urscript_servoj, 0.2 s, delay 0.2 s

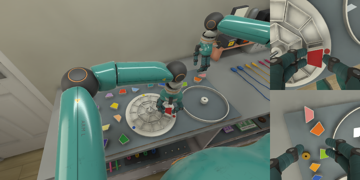R joints 104 86 -66 90 99 -94 -137, 546 -377 120, 1 1 -100, -97 23 0, 42, tips 0 -31 146, 12 28 147, -12 28 147. L joints 132 27 -88 99 -78 77 -30, 393 -101 67, 1 0 -100, -61 -79 0, 28, tips 0 22 145, 12 -22 146, -12 -22 146. Torso joints 362. Base. Camera 117 127 591, 65 -19 -73, -37 -93 -9
servoj([1.8118, 1.5001, -1.1465, 1.5673, 1.7250, -1.6342, -2.3967]) # right
rq_move(170) # right
set_thumb([0.000, -0.031, 0.146]) # right
set_index([0.012, 0.028, 0.147]) # right
set_middle([-0.012, 0.028, 0.147]) # right
servoj([2.3027, 0.4668, -1.5338, 1.7245, -1.3559, 1.3478, -0.5156]) # left
rq_move(199) # left
set_thumb([0.000, 0.022, 0.145]) # left
set_index([0.012, -0.022, 0.146]) # left
set_middle([-0.012, -0.022, 0.146]) # left
set_torso([0.362])
set_base([0.000, 0.000, 0.0000])

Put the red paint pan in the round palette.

set_index([0.012, 0.029, 0.147]) # right
set_middle([-0.012, 0.029, 0.147]) # right
servoj([2.2732, 0.4502, -1.5574, 1.7199, -1.3909, 1.3229, -0.5082]) # left
rq_move(230) # left
set_thumb([0.000, 0.014, 0.143]) # left
set_index([0.012, -0.016, 0.145]) # left
set_middle([-0.012, -0.016, 0.145]) # left
